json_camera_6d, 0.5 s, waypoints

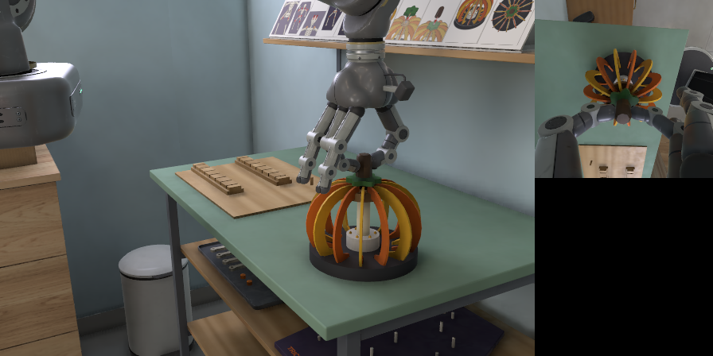R 158 -16 917, 3 96 29, -90 15 -42, 19, tips 0 -24 157, 30 96 176, 0 19 160, -30 96 176. Base. Camera 414, -3 -96 -29
{"arm": {"position": [0.158, -0.016, 0.917], "rotation": [0.445, 0.244, -0.862, -0.895, 0.152, -0.419], "gripper": 0.019, "thumb": [0.000, -0.024, 0.157], "index": [0.030, 0.096, 0.176], "middle": [0.000, 0.019, 0.160], "ring": [-0.030, 0.096, 0.176]}, "base": [0.000, 0.000, 0.000]}

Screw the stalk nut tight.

{"arm": {"position": [0.158, -0.017, 0.917], "rotation": [0.634, 0.203, -0.746, -0.773, 0.203, -0.601], "gripper": 0.028, "thumb": [0.000, -0.029, 0.158], "index": [0.030, 0.096, 0.176], "middle": [0.000, 0.024, 0.160], "ring": [-0.030, 0.096, 0.176]}, "base": [0.000, 0.000, 0.000]}
